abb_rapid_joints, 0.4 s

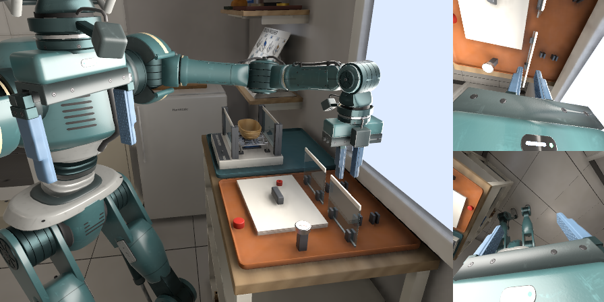R joints 140 52 -110 114 -55 97 -121, 356 -217 342, 0 0 -100, 0 -100 0, 110. L joints 83 33 -73 66 78 -99 -21, 586 245 159, 2 1 -100, 79 61 2, 24. Torso joints 395. Base. Camera 683 -456 501, -46 79 -40, 87 49 -2
T_ROB_R: MoveAbsJ [139.9,52.1,-110.3,114.1,-55.1,96.8,-121.3], vmax, fine, tool0;
T_ROB_R: g_MoveTo 110.0;
T_ROB_L: MoveAbsJ [82.6,32.9,-72.7,66.2,77.9,-98.9,-21.0], vmax, fine, tool0;
T_ROB_L: g_MoveTo 24.1;
Set_torso [394.9];
Set_base [0.0,0.0,0.0];

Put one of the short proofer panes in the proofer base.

T_ROB_L: MoveAbsJ [78.9,33.3,-73.5,67.0,75.6,-95.0,-20.6], vmax, fine, tool0;
Set_base [-0.1,0.0,0.0];
